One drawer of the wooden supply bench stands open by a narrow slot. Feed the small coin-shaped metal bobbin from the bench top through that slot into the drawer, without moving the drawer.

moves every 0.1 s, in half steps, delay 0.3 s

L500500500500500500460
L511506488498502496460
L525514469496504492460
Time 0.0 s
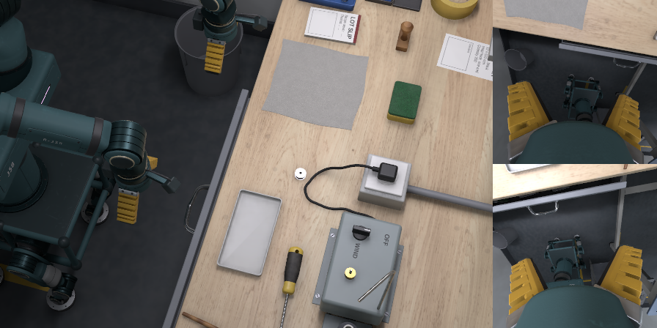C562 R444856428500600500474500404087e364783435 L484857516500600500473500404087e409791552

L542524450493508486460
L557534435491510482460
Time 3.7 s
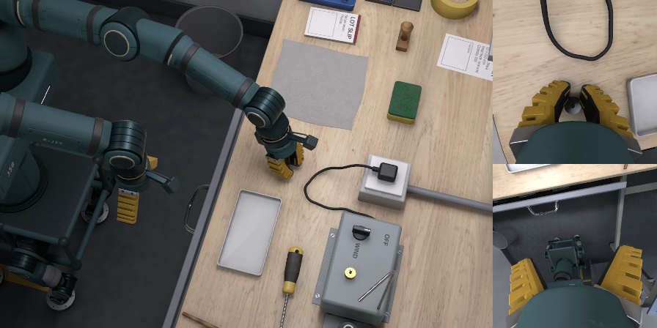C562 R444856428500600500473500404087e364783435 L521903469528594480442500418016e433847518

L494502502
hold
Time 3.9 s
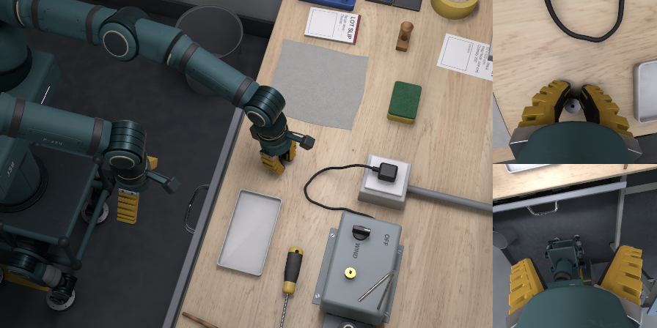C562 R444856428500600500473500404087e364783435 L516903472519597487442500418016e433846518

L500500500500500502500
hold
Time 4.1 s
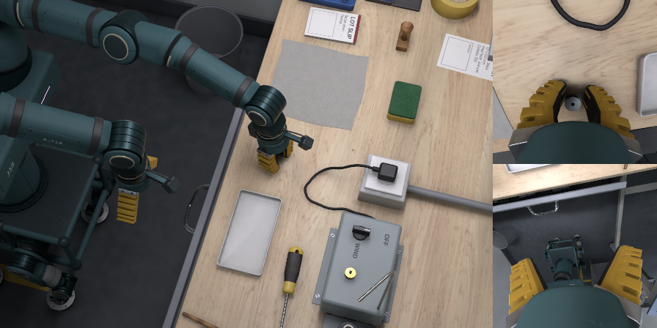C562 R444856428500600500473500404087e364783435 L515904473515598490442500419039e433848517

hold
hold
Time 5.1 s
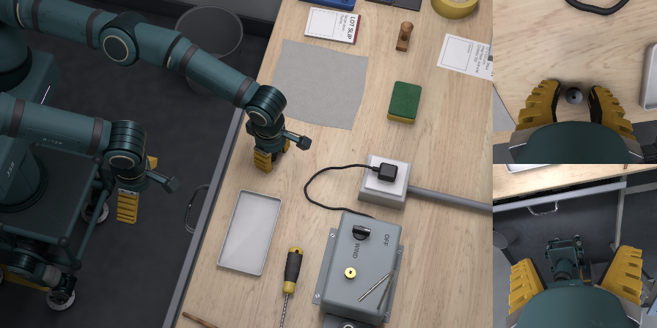C562 R444856428500600500473500404087e364783435 L512904475509599494442500419043e433849517

L500504498
hold
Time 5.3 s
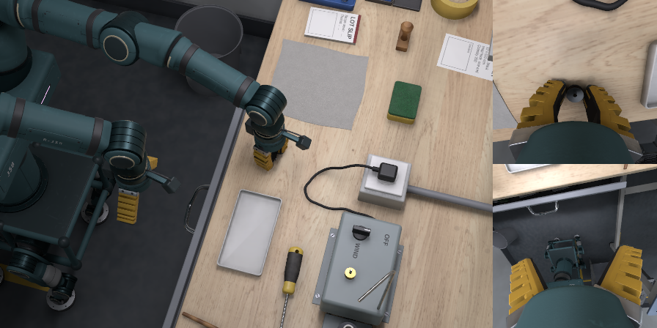C562 R444856428500600500473500404087e364782435 L512904475508600495442500419022e433848517

L500504500498500500496
hold
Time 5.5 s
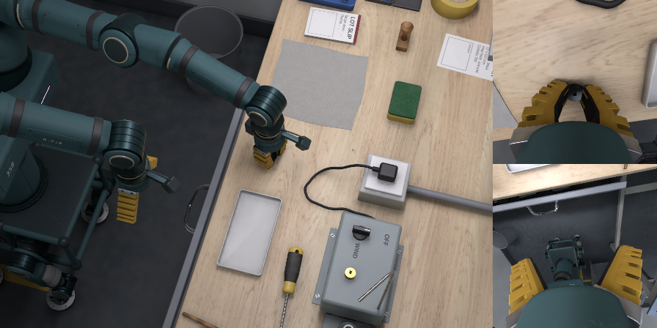C562 R444856428500600500473500404087e364783435 L511904475507600495442501419019e433850516

hold
hold
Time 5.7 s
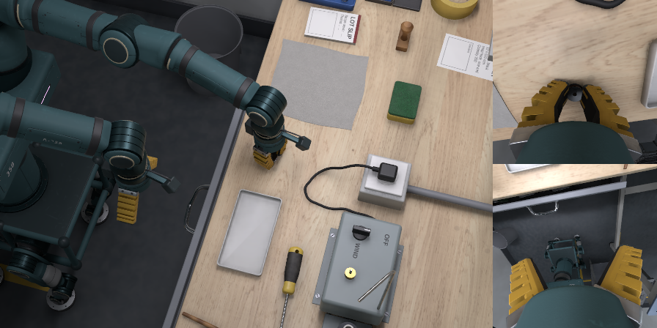C562 R444856428500600500473500404087e364782435 L511904475507600495442500419019e433850516

L500496500500500498500
L500488500496498494500
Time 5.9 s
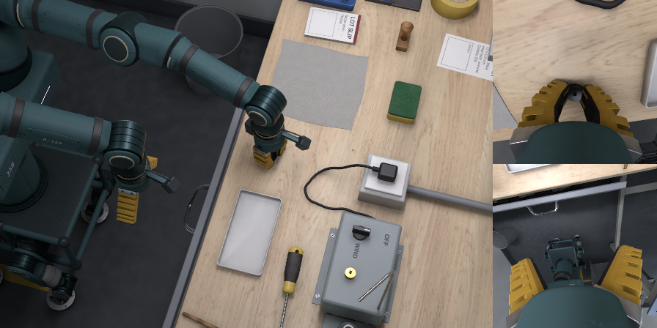C562 R444856428500600500473500404087e364782435 L511904475508600495442500419019e433849517

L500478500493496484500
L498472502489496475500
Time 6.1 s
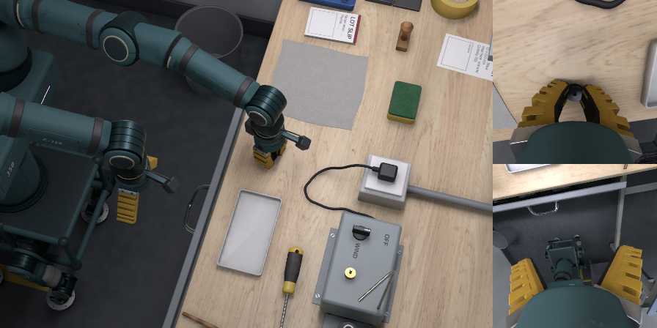C562 R444856428500600500473500404087e364783435 L511904475507600495442500419019e433849517

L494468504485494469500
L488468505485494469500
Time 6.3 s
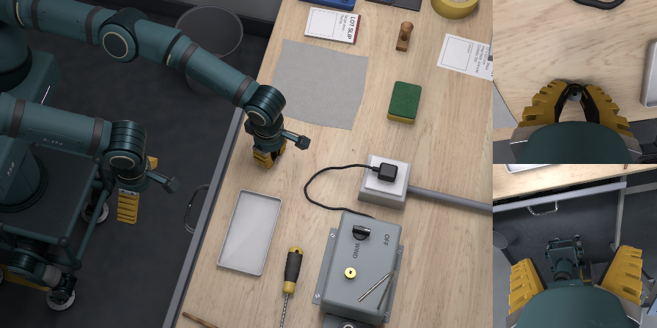C562 R444856428500600500473500404087e364783435 L511903475509599494442500418019e433845518

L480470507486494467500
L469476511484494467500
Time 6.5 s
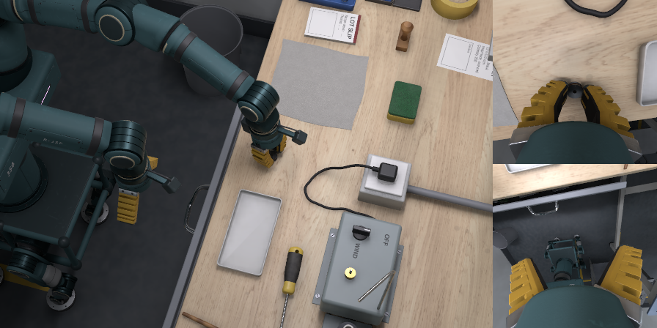C562 R444856428500600500473500404087e364783435 L511900475518598491444503417023e432834522

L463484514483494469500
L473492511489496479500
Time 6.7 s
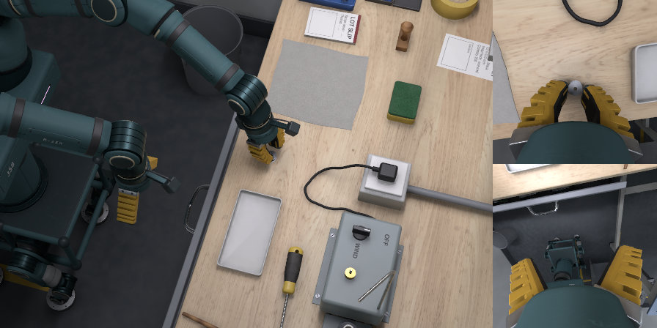C562 R444856428500600500473500404087e364783435 L510897476530595486446504416022e429823526

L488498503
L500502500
